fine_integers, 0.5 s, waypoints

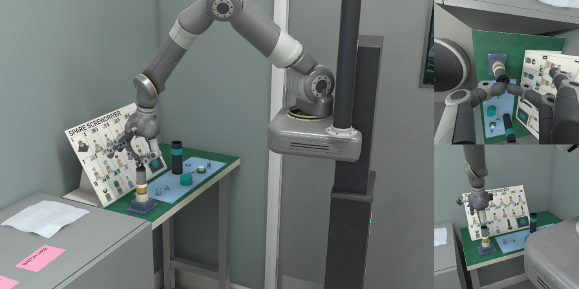R 616 98 180, 20 -4 -98, 96 -17 20, 0, tips 0 -14 158, 30 94 176, 0 10 160, -30 100 175. Base. Camera -200 1776 899, 29 -90 -34, -95 -30 0
61572,9829,18027,22748,19176,1941,20,0,-1397,15796,3034,9448,17619,0,953,15961,-3034,9955,17468,0,0,0

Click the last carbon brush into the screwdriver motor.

61606,9906,17182,22685,19256,1971,0,0,-1046,15592,3034,9410,17635,0,364,15647,-3034,9918,17487,-8,0,0
